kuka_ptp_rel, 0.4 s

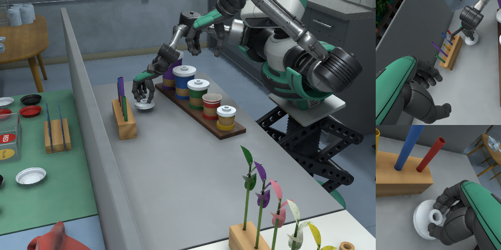R joints 120 31 -100 95 -116 96 -74, 625 -129 828, 0 0 -100, 72 -69 0, 26, tips 15 27 124, 21 69 125, 4 68 125, -12 64 121, -27 66 109. L joints 149 60 -87 97 117 -87 1, 499 203 1112, 1 0 -100, -71 70 0, 44, tips 15 -17 124, 21 -76 126, 4 -76 125, -12 -77 122, -28 -79 110. Torso joints 103. Base. Camera 922 1284 1495, -28 -83 -48, -95 32 0

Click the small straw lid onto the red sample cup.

R: PTP_REL {A1 2.86, A2 -5.18, A3 3.62, A4 0.53, A5 2.21, A6 -1.51, A7 -8.03}
R: GRIP(11.8)
L: PTP_REL {A1 0.01, A2 -0.09, A3 0.00, A4 -0.01, A5 -0.02, A6 0.01, A7 0.07}
